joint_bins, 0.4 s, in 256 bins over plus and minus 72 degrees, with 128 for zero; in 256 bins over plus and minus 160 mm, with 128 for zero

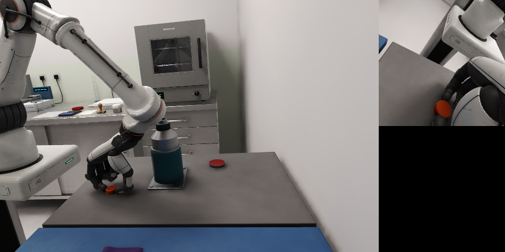R joints 8 32 103 -30 100 150, 453 -75 -3, -2 1 -100, -98 17 2, 15, tips 24 40 154, 25 91 155, 9 62 102, -14 57 91, -30 56 82. Torso joints 507. Base. Camera 823 -668 370, -19 94 -28, 98 18 -8

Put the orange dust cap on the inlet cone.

124 121 124 117 143 116 0 129 131 127 128 126 128 128 129 124 128 129 124 128 129 125 128 128 128 128
